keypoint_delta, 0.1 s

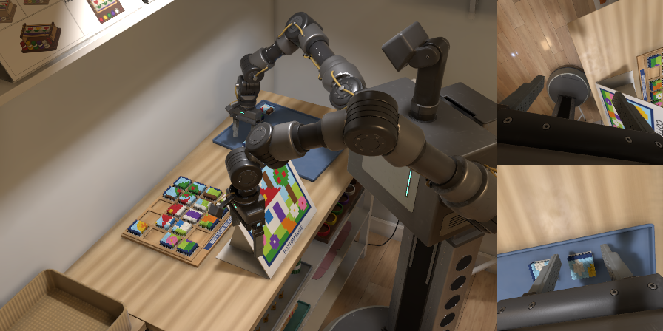R -57 1262 1799, -11 98 -17, -83 0 56, 65. L -36 994 999, 0 100 0, -45 0 89, 110. Base. Camera 1330, -2 61 79, 100 3 0

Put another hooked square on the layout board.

R517508521503500504503501505 L500500500 B500500500
